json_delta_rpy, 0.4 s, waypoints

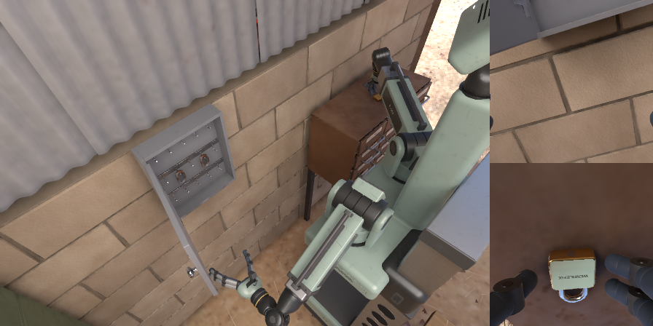R 398 -535 1068, -4 -26 -96, 94 -33 5, 55, tips 0 -37 145, 12 35 146, -12 35 146. L 276 538 990, 100 -1 -7, -3 -94 -33, 126, tips 0 75 145, 12 -74 147, -12 -74 147. Camera -136 675 1992, 55 -36 -75, -65 -75 -11

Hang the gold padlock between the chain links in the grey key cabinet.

{"right": {"position": {"x": -0.8, "y": -3.4, "z": -13.6}, "rotation": {"roll": -0.1, "pitch": -0.2, "yaw": 0.1}, "thumb": {"thumb_x": 0.0, "thumb_y": -0.4, "thumb_z": 0.0}, "index": {"index_x": 0.0, "index_y": 1.3, "index_z": 0.0}, "middle": {"middle_x": 0.0, "middle_y": 1.0, "middle_z": 0.0}}, "left": {"position": {"x": -0.1, "y": 0.4, "z": -0.2}}}
